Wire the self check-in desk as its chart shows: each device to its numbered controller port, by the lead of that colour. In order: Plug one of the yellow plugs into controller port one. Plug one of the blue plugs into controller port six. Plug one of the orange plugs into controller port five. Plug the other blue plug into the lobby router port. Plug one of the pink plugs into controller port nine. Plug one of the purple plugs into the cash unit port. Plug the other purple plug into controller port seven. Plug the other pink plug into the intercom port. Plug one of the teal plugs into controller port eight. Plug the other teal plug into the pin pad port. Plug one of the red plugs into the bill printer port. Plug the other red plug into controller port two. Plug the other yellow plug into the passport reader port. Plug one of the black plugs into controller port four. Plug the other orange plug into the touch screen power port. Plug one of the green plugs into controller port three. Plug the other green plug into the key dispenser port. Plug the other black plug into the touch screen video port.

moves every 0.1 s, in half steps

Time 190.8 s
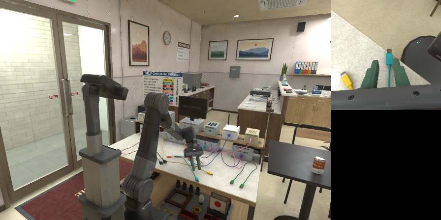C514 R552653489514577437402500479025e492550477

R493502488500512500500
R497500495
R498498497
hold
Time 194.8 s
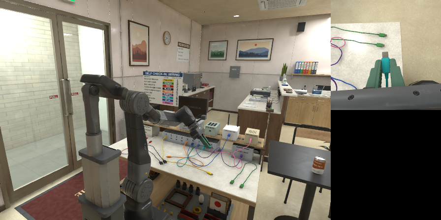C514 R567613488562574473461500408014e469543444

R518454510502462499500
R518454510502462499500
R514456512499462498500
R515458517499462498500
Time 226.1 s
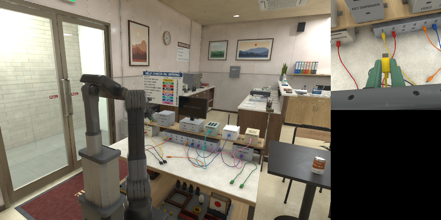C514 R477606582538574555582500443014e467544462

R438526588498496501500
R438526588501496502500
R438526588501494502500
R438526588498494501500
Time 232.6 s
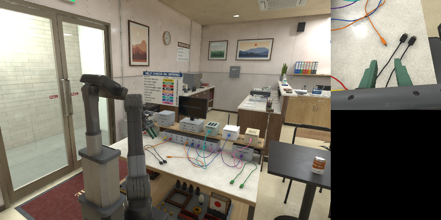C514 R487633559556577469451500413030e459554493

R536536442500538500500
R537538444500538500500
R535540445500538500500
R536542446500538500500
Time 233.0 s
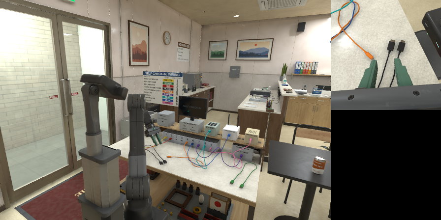C514 R494642547545577454428500430030e464554493

R536542446500536500500
R535544449500536500500
R531540454500532500500
R525532464500526500500
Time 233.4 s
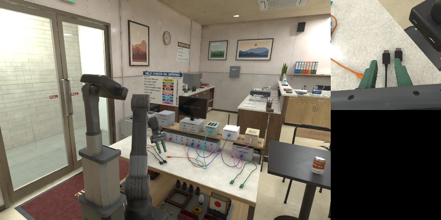C514 R501651537532576444413500451030e469554495

R516518476500518500500
R507508489
hold
R499498498
hold
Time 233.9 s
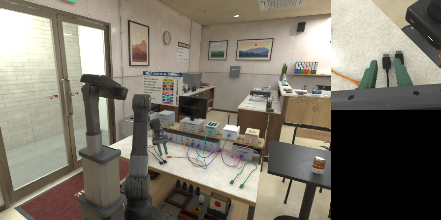C514 R503653535529576442410500456030e471555496

R503510494501500502497
R510534485
R512546481
R508546486
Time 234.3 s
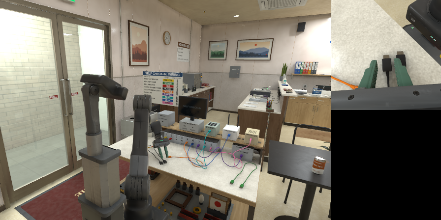C514 R504659533528577442410500456030e472556498

R503534494
hold
R501512497502498499473
hold
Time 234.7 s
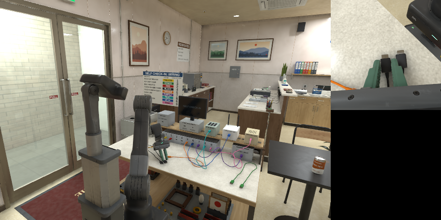C514 R505662532528576442411499455019e472557500

hold
hold
hold
hold
R502478499
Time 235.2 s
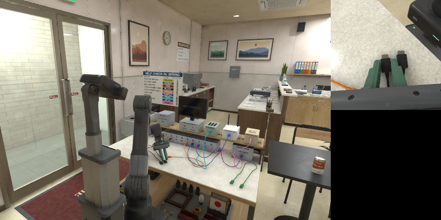C514 R505662532529576442411500455018e471557500

R503446501503496501500
R508426509503486501500
R513430518500474500500
R517456525497466499500
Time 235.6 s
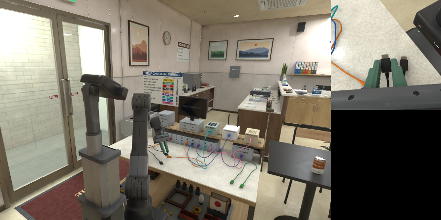C514 R507648536536577448418500443018e471553492

R518482527500464500500
R519496528500462500500
R519498528500462500500
R517496529500462500500
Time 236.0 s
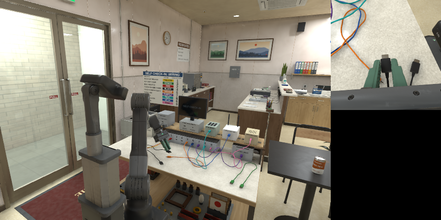C514 R511647542549577459437500423018e470552491

R517496529502462499500
R517496529502460499500
R517496529500460500500
R516496530500462500500
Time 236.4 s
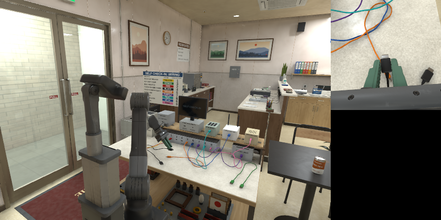C514 R514646549559577475462500408018e469551488

R516496530501462502500
R516496530501462502500
R516496530502462499500
R514496531502462499500
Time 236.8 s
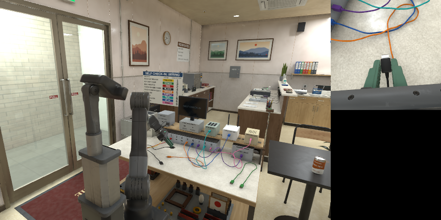C514 R517646556564577493490500401018e470550486

R514496531500462500500
R516496530501462502500
R514496531501462502500
R513496530500462500500
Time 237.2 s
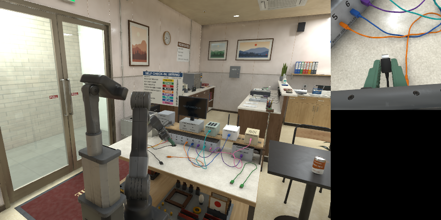C514 R520645563563577511518500402018e471549483

R511498531502462499500
R513496530502462499500
R510496529500462500500
R510496529501462502500
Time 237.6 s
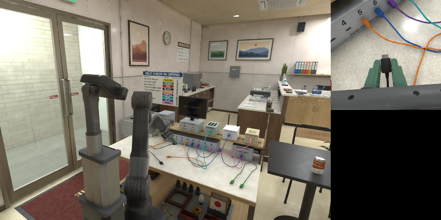C514 R523645570557577529545500411018e473548481

R511496531501460502500
R511494531500462500500
R508496530500462500500
R510496529500462500500
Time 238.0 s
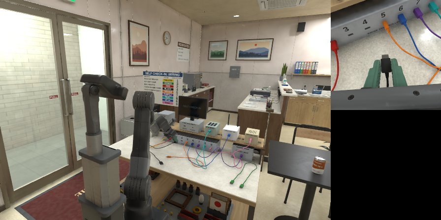C514 R525644577546577544569500428018e476548479

R510498529501462502500
R510502533501462502500
R513510539500466500500
R521524543502478499500
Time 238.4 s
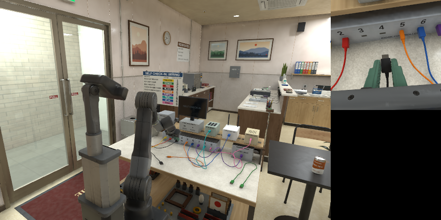C514 R528646585533577554585500448018e479549482

R524536544502488499500
R522538541
R518530531
R511516515500500500500
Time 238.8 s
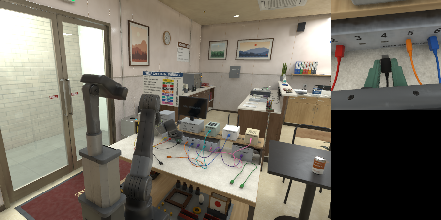C514 R532653594531577556587500451018e482554493

hold
R499498498
hold
hold
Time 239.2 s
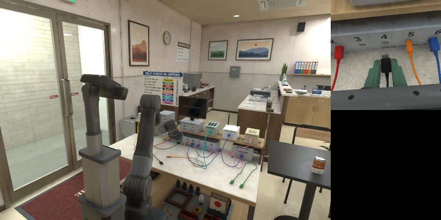C514 R532653594531577556587500451018e483554494

hold
R506498506
R512498516
R515498521
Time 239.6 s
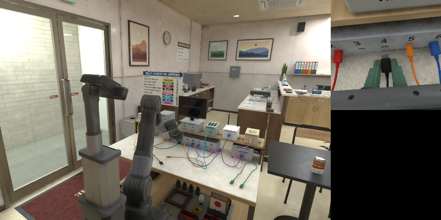C514 R534653596531577556587500451018e483555496

R514498520
R510498517502500499500
R509498516
R510500517
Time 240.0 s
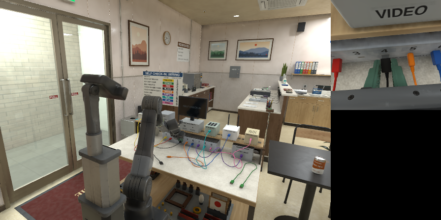C514 R536653600531577556587500451018e485557499

R511502519
R510502517
hold
hold
R507502512
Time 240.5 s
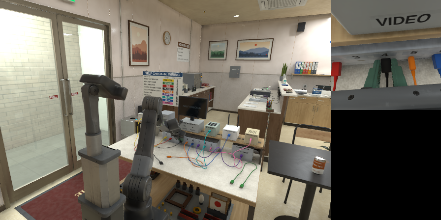C514 R537654601531577555587500451018e485558500

R510504517
hold
hold
R504500507
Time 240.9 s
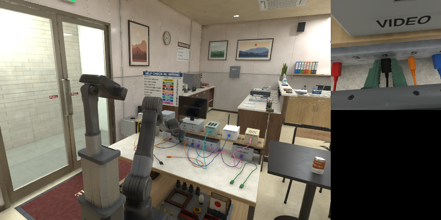C514 R537654602531578555587500451018e485559501

R500498496
R499498494
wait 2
R500498496500500500510
hold
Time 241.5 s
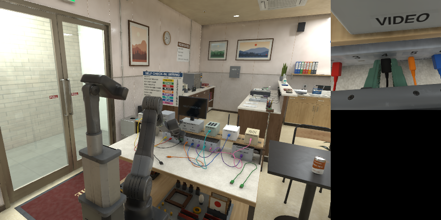C514 R537654602531576556587500451018e485558500

hold
hold
hold
hold
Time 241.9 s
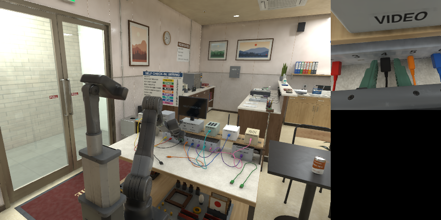C514 R537653601531576556587500451028e485558499

R493486488
R483466471
R473448453500496500500
R467442440500490500500
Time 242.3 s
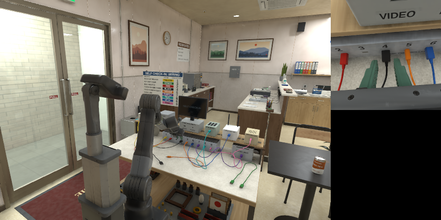C514 R533646594530576557588500453028e483554492

R469452444500482500500
R476474456498472501500
R484496470498464501500
R486504476500462500500
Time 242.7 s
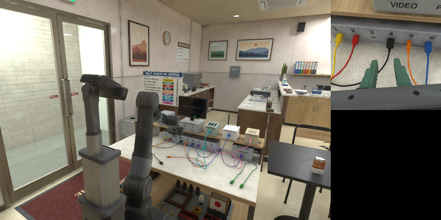C514 R528641585517577562596500473028e480549480

R489506477500462500500
R489506477500462500500
R488508479500462500500
R487508478500460500500
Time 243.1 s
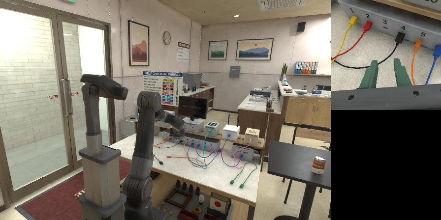C514 R526643581500576565600500501028e483548477

R489506477500460500497
R489506477500462500500
R488508475498462501500
R488508475498462501497
